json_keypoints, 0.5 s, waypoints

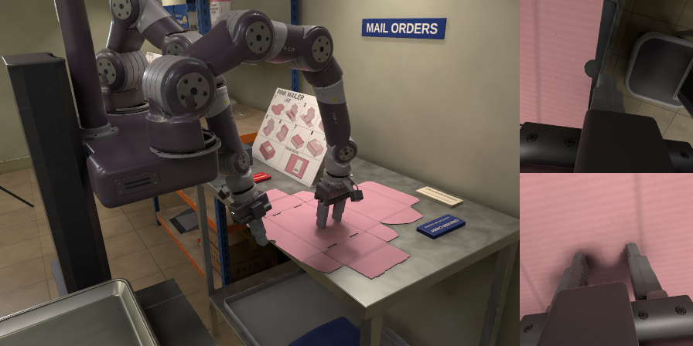R 472 -128 17, -1 17 -99, 100 6 0, 50. L 271 -94 8, 21 -17 -96, -98 -5 -20, 0. Base. Camera -204 -871 560, 49 79 -37, 84 -54 -4
{"right": {"points": [472.9, -148.5, 135.1, 437.1, -130.6, 16.8, 506.6, -126.3, 16.9]}, "left": {"points": [246.1, -73.5, 123.8, 261.6, -94.7, 6.3, 281.2, -93.6, 10.4]}, "base": [0.0, 0.0, 0.000]}

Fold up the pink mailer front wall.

{"right": {"points": [472.7, -149.3, 126.6, 436.6, -130.6, 8.4, 506.1, -126.3, 8.4]}, "left": {"points": [267.1, -72.0, 146.5, 282.6, -93.4, 29.1, 302.3, -92.3, 33.2]}, "base": [-0.6, 0.0, 0.000]}
